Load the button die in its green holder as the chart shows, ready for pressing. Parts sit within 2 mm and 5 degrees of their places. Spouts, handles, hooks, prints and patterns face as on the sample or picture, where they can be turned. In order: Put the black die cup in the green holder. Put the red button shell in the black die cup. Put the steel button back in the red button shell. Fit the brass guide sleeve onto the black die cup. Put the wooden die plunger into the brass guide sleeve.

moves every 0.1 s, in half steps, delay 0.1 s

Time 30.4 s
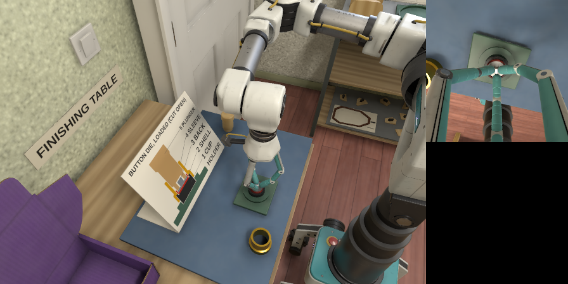C550 R522680362500600500561500579006t500489699i508504699m493504698e542602448

R501482489t500493500i506504500m493504500
R501468479500500500500t500488500i511507500m488507500
R499460446t500484501i515509501m484509501
R497460412500502500500t500482501i516509501m483510501
R497470381t500482501i516509501m484510501
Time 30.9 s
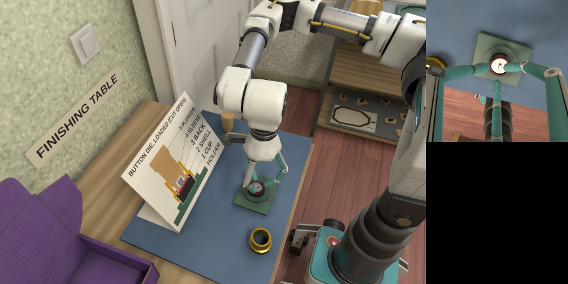C550 R522676359500600500561500580034t500475699i520511699m480511699e541600445

R495480365500502500500t500486500i513508500m487508500
R496492363500502500500
R496500372m496502500
R499512400
R499520431499502502500i501500500
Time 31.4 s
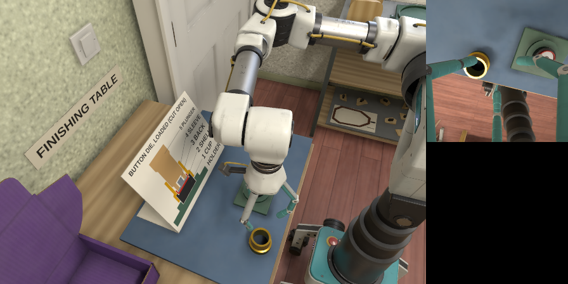C550 R520672334500600500562499579075t500455700i538522700m462522699e532598421

R500518462
R501510485
hold
hold
hold
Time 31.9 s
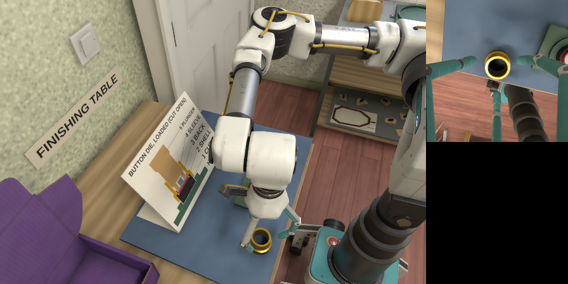C550 R520675325500600500562500578076t500455700i538522700m462522700e530599413

hold
hold
R502500501
hold
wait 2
R501506498t500503500i497499500m502499500
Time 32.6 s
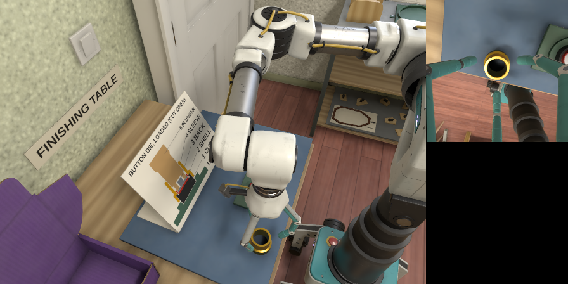C550 R520675325500600500562500578076t500455700i538522700m462522700e530599414

R501516498t500505500i495498500m504497500
R501526498t500505500
R501532498t500505500i496497500m504497500
R503530499t500505500i496497500m505498500
R503526499t500505500i496497500m505498500
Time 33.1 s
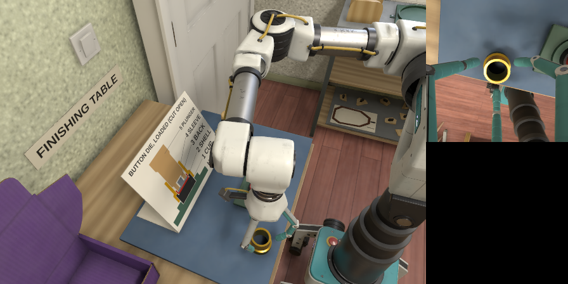C550 R520680325500600500562500578062t500463700i532519700m467519700e530602413

R503516499t500505500i495497500m505498500
Rt500505500i495497500m504497500
Rt500505500i495497500m504497500
Rt500506500i495497500m505497500
Rt500506500i495497500m505498500
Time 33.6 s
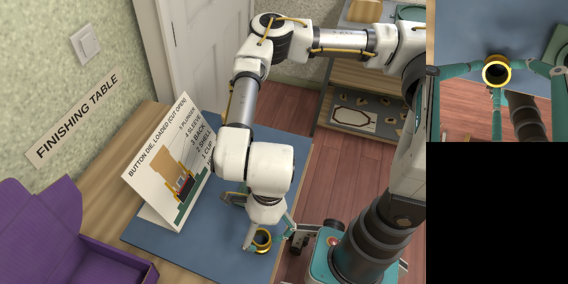C550 R520682325500600500562500578046t500470700i525515700m474515700e530603413

Rt500501500i499499500m505498500
Rt500505498i494496498m506496498
R501500498t500511496i485491495m513491495
Rt500518495i478487492m520487493
Ri478488492m521487493
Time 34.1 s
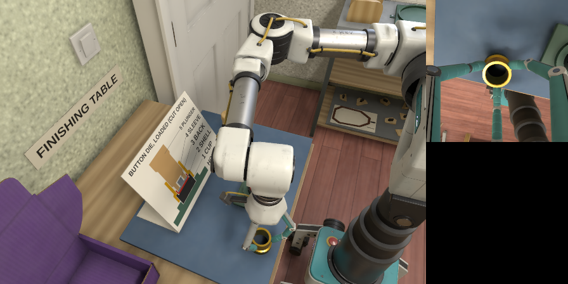C550 R520683325500600500562500578042t500472699i524514699m476514699e530603413

R502488501
R503468504i479488493
R501448525
R502432556i479487493
R503430592
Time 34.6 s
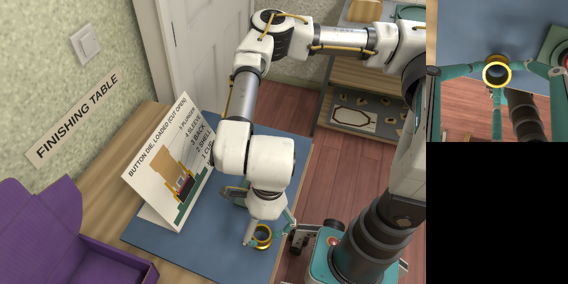C550 R520678327500600500562500578042t500473699i523514699m476514699e530601415

R504440622
R505456635
R506472636
R504488617
R505506588
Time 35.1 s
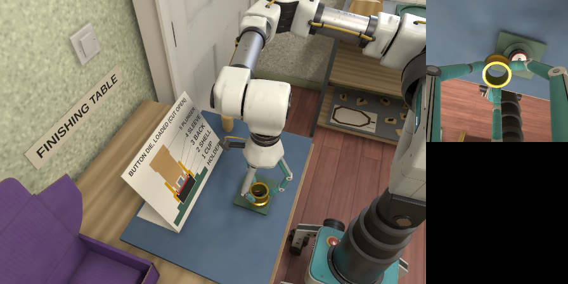C550 R521668352499600499562501578042t500473699i523514699m476514699e537596437

R504514553
R502510523
hold
hold
R501498498
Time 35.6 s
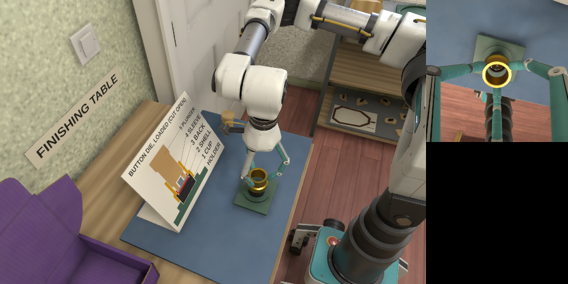C550 R521670362500600500562500578042t500473699i523514699m476514699e542598448

hold
R501498498
R501500498
R499502497
R499504497
R501508498
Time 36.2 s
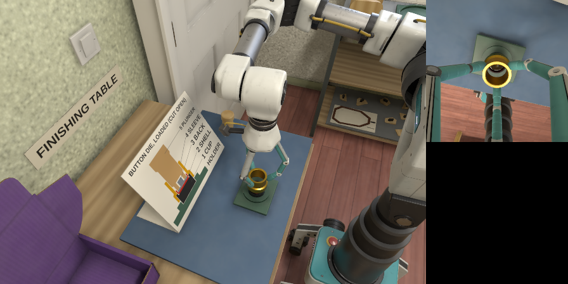C550 R521671362500600500562500578042t500473699i523514699m476514699e542598448

R501510498
R501512498
R501512498
R502512496
R502512496
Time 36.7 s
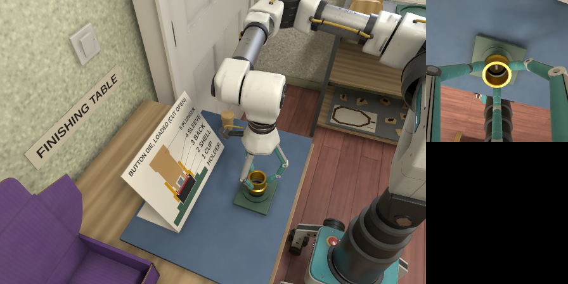C550 R521673362500600500562500578042t500473699i523514699m476514699e542599448

R502512496
R502512496
R501512498
R501510498
R501506498
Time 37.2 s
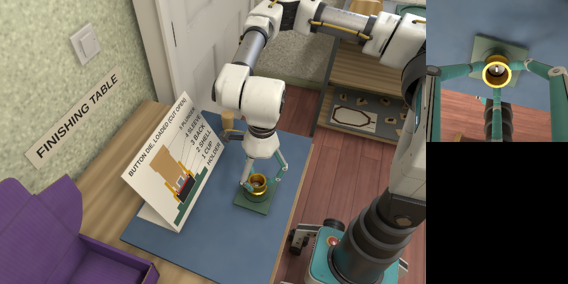C550 R521677362500600500562500578042t500473699i523514699m476514699e542601448

hold
Ri480487493m521486493
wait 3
R501498498500502500500t500515496i481489494m519488493
R501500498t500507499i492495498m509494498
R501500498500504500500t500499500i501500500m500500501
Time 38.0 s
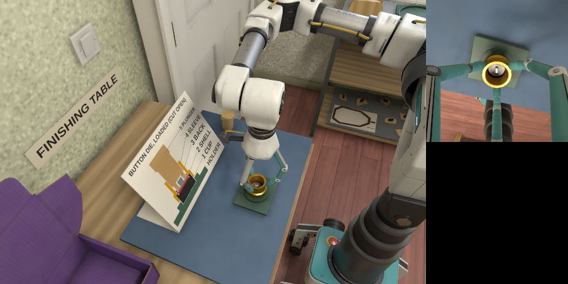C550 R521677362500600500563500578042t500473699i523513699m476514699e542602448

Rt500499500m499500500
R502498496500504500500t500498500i501501500m499501500
R502494496t500498500i501501500m498501500
R502486496t500497500i503502500m497502500
R502474501t500491500i509505500m492504500
